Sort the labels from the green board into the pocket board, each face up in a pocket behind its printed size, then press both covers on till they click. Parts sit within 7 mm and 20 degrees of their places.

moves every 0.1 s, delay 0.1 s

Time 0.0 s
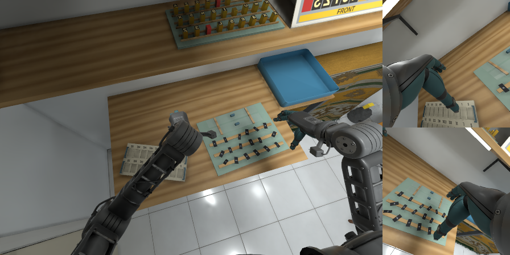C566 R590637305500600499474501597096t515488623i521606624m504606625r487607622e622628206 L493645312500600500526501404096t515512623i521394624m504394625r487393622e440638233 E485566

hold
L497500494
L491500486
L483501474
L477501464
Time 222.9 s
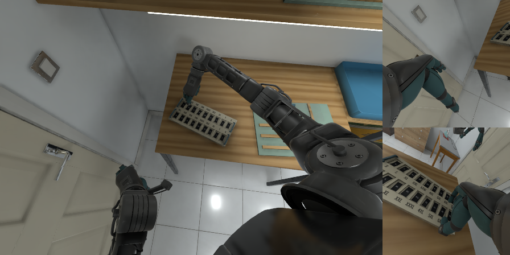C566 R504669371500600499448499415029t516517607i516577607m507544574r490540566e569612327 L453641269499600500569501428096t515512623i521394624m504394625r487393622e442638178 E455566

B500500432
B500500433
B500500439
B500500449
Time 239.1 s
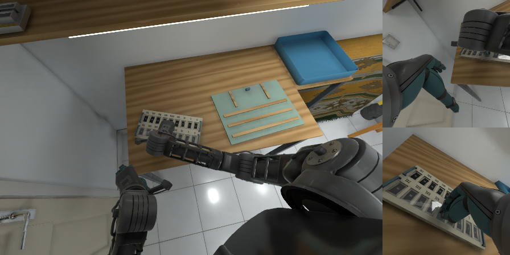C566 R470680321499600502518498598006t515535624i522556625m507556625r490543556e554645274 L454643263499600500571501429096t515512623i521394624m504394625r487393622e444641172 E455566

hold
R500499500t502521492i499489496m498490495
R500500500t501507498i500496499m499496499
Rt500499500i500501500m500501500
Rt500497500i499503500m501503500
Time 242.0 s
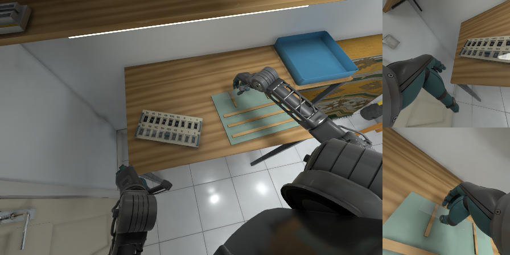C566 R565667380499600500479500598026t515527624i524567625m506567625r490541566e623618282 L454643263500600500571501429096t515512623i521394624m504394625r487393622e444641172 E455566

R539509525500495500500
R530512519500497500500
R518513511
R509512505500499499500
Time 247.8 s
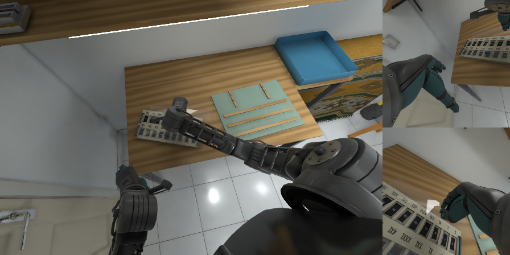C566 R483668345504599515513485598008t515535624i524557625m506558625r490544555e565644283 L454643263499600500571501429096t515512623i521394624m504394625r487393622e444641172 E455566

R475513488503503499500e480496505
R486513493502502500500t500507498i499496499m500497499
R494510497t500505498i499497499r500499501
Rt500504499i499498499m500498499r500499502
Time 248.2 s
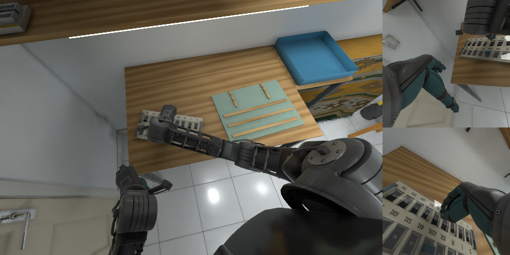C566 R473673340506598519517481597008t515535624i524558626m506558625r490543555e555642284 L454643263499600500571501429096t515512623i521394624m504394625r487393622e444641172 E455566

R500501500t500503499i500498499r500499503
Rt500505499r500499503
Rt500507498i500497499
R500502500500500499500t501508498m500497499r500500499
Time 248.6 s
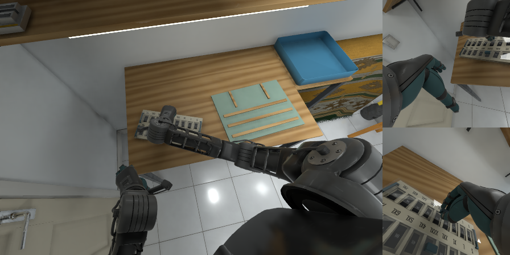C566 R473674340505598518517481597009t515534624i524558625m506558625r490542559e554643284 L454643263499600500571501429096t515512623i521394624m504394625r487393622e444641172 E455566

R500507501500500497500t501508498i499496499m500496499
R500509501500500497500m500496498r500501498
R500507500
R499504500t500506498
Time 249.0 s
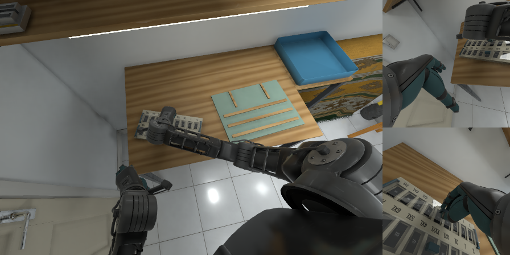C566 R473677340508598518516480597008t515535624i524558626m507558625r490543557e553642284 L454643263499600500571501429096t515512623i521394624m504394625r487393622e444641172 E455566

R497502500t500505499i500497499m499497499r500500501
R497501501r500499501
R499501501500500502500m500498499r500499502
R499502500t501505498i499498499
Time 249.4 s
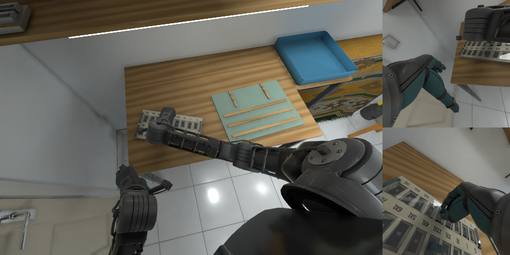C566 R473678340508598518517481597009t514534625i524557625m506558625r490542558e553642284 L454643263499600500571501429096t515512623i521394624m504394625r487393622e444641172 E455566

R500502499500500502500t501504499i499499500r500499502
R499501497t501503499r500499502
R499500496t502506498i500497499
R499500496498500501500t502507498m499497499
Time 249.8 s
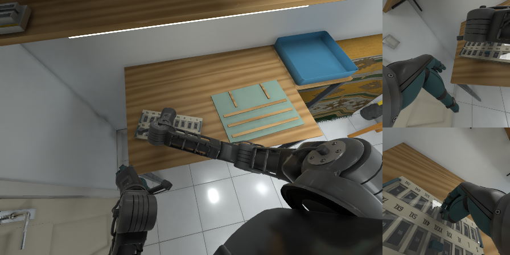C566 R472679340506598518517481597009t514534624i523558626m507558625r490541560e554643283 L454643263499600500571501429096t515512623i521394624m504394625r487393622e444641172 E455566

R500502500493500502500r500501499e500499504
R500503503489500502500t502508498i499495498m500496498r500501498e501496513
R501504504488500502500t502508498i498493498m500494497r500501497
R500503502491500501500
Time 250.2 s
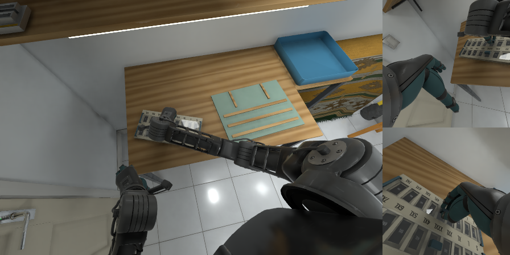C566 R473679340504600508517492598008t515535624i524558626m506559625r490542559e554642285 L454643264499600500571501429096t515512623i521394624m504394625r487393622e444641172 E455566

Rt502509497r500501498e500498504
Ri499495498r500501498
hold
hold
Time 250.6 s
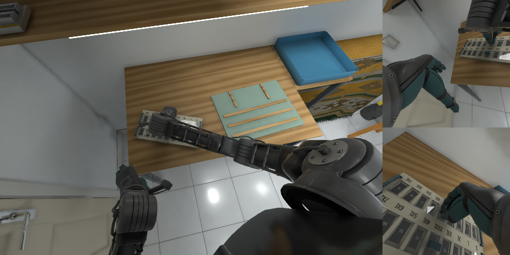C566 R473680340503600502517497598007t515535624i523558625m506558625r490543556e554641287 L454643263499600500571501429096t515512623i521394624m504394625r487393622e444641172 E455566

R500503500t503516495i499491497m499492497r500500501
R500504500t504525490i498487495m499487494
R500507500t504527489i498486495
R500510499r500500499
R500513499
R500515499
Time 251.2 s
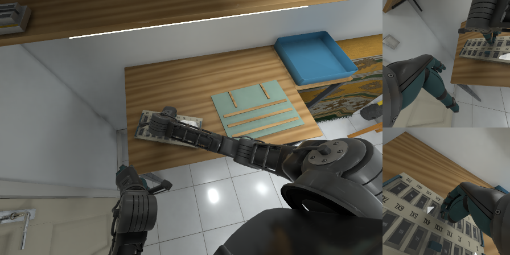C566 R473681340503600502518497598006t514535624i524556625m506556624r490543556e554641287 L454643264499600500571501429096t515512623i521394624m504394625r487393622e444641171 E455566

R500515499e502501502
R500516498e503500504
Re503500503
hold
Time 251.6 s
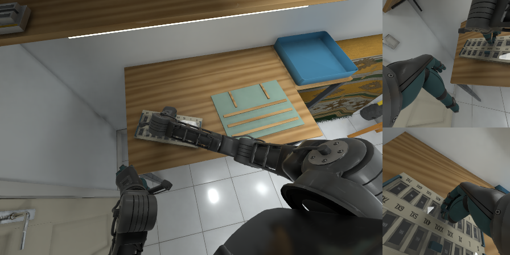C566 R475680339502600502517497598006t513535624i524556625m506556624r490543556e557641288 L457643263499600500571501430096t515512623i521394624m504394625r487393622e447640171 E455566

R501511498
R501507498
R500503499
R500499499
R500497499
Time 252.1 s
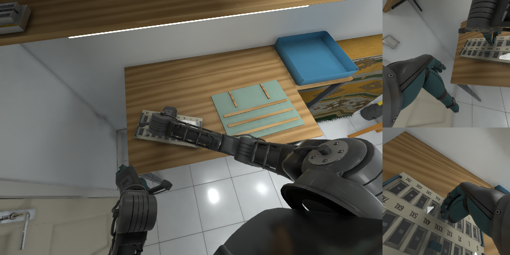C566 R473680340503600502518498598006t514535624i524556625m506557624r490543556e554641289 L454643264499600500571501429096t515512623i521394624m504394625r487393622e444641172 E455566

R499497499
R499497500
Rt503526489i496486494m499487493
hold
R500497500
Rt502520492i498489496m499490495
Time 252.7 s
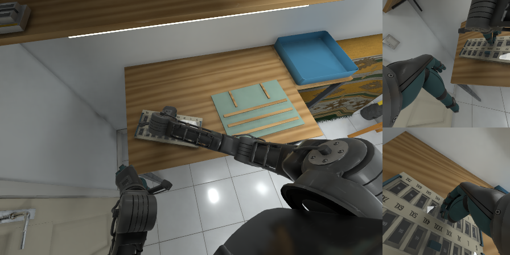C566 R473680340503600502517498598006t515536624i523557626m507557625r490543556e554641289 L454643263499600500571501429096t515512623i521394624m504394625r487393622e444641172 E455566

R500499500t501507498i500496499m500496499
R500500500t500499500i500501500m500501500
Rt500497500i500503500m500503500
Rt500496500i500505500m500505500
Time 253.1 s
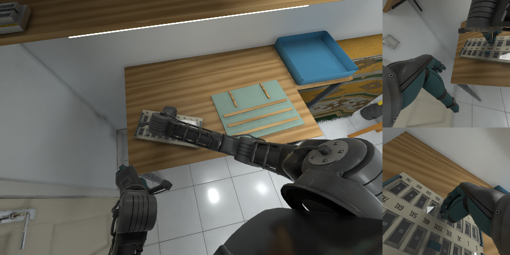C566 R473680340503600502518497598010t515534624i524558626m507559626r490543556e554641289 L454643263499600500571501429096t515512623i521394624m504394625r487393622e444641172 E455566

R500499500t500484499i501518499m500517499r500498504
R500497500t501474500i500525500m500526500r500497506
R500491500t500466500i500533499m500533500r500498508
R500483500t501471500i499531499m500532500
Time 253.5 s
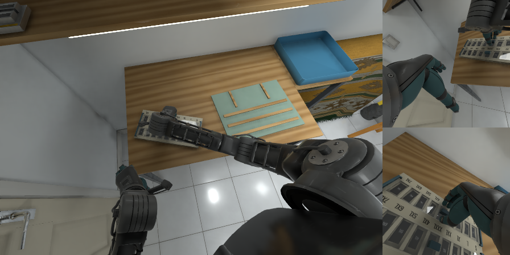C566 R473678340503600502518497598051t515514624i524580626m507580626r490540561e554641289 L454643263499600500571501429096t515512623i521394624m504394625r487393622e444641172 E455566

R501477500t500479498r500500504
R501472500
R502464499
R504458496e497495509
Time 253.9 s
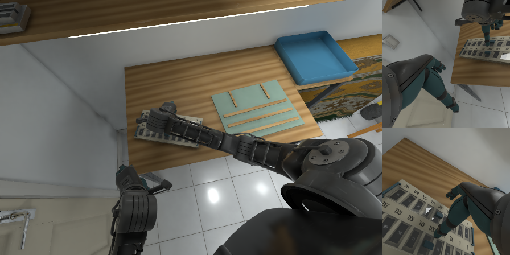C566 R473670340503600502518497598096t515489623i523604625m507606625r490540565e553640290 L454643263499600500571501429096t515512623i521394624m504394625r487393622e444641172 E455566

R508465493
R511477491
R511489490
R509496492
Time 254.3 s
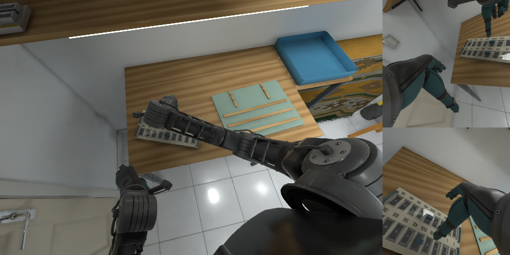C566 R476655337503600502518497598096t515488623i523604625m507607625r490540566e554639292 L454643263499600500571501429096t515512623i521394624m504394625r487393622e444641172 E455566

R505500496
hold
R500500500
hold
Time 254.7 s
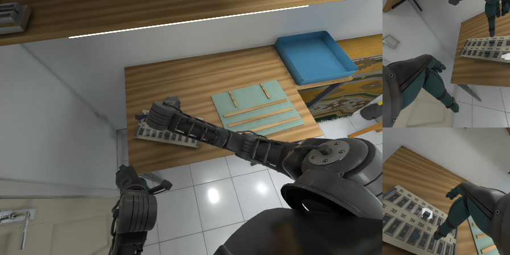C566 R478654335503600502518498598096t515488623i523604625m507607625r490540566e556640292 L454643263499600500571501429096t515512623i521394624m504394625r487393622e444641172 E455566

hold
hold
hold
hold
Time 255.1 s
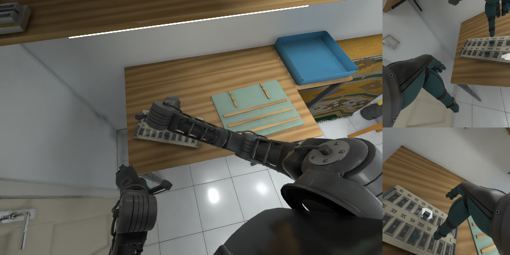C566 R478654335503600502518498598096t515488623i523604625m507607625r490540566e556640292 L454643263499600500571501429096t515512623i521394624m504394625r487393622e444641172 E455566

hold
hold
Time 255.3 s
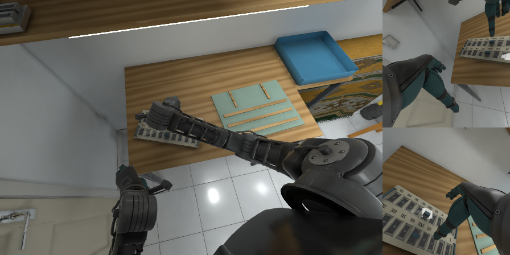C566 R478654335503600502518498598096t515488623i523604625m507607625r490540566e556640292 L454643263499600500571501429096t515512623i521394624m504394625r487393622e444641172 E455566

hold
hold
hold
hold
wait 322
done
